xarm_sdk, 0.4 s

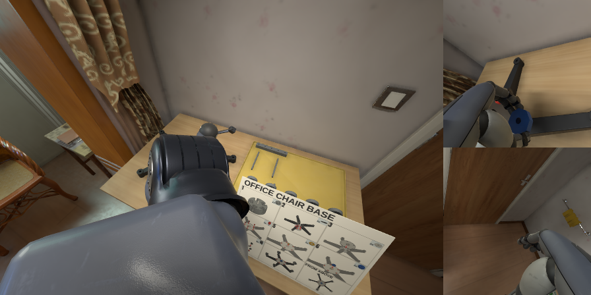R 462 -312 498, 0 0 -100, 100 0 0, 96, tips 15 -12 123, 21 106 124, 4 106 125, -13 107 122, -28 104 102. L 199 636 110, 1 0 -100, -8 -100 0, 34, tips 15 -21 124, 24 -71 125, 5 -71 125, -10 -42 56, -21 -41 51. Base. Head 72 48. Camera 74 75 736, 21 63 -74, 95 -32 0
right.set_servo_cartesian([462.0, -311.6, 498.0, 180.0, 0.0, 90.0])
right.set_gripper_position(850)
right.move_thumb(14.9, -12.0, 123.1)
right.move_index(21.1, 105.6, 124.2)
right.move_middle(3.9, 106.3, 125.3)
right.move_ring(-12.5, 106.7, 121.6)
right.move_little(-28.2, 104.4, 102.2)
left.set_servo_cartesian([199.3, 635.7, 110.0, 179.9, -0.5, -4.7])
left.set_gripper_position(303)
left.move_thumb(14.8, -21.4, 124.3)
left.move_index(23.8, -70.5, 125.5)
left.move_middle(5.3, -70.7, 125.2)
left.move_ring(-10.1, -41.6, 56.3)
left.move_little(-21.4, -40.9, 51.0)
base.move(0.0, 0.0, 0.0)
head.move(71.6, 48.0)

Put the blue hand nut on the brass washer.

right.set_servo_cartesian([462.4, -311.6, 497.7, 180.0, 0.0, 90.0])
left.set_servo_cartesian([106.6, 685.5, 117.3, 180.1, 0.1, 23.2])
left.set_gripper_position(171)
left.move_thumb(18.8, -55.4, 112.3)
left.move_index(21.8, -53.5, 120.4)
left.move_middle(5.6, -53.4, 118.7)
left.move_ring(-10.2, -42.6, 55.7)
left.move_little(-21.2, -41.4, 51.0)
base.move(0.0, 0.1, 0.0)
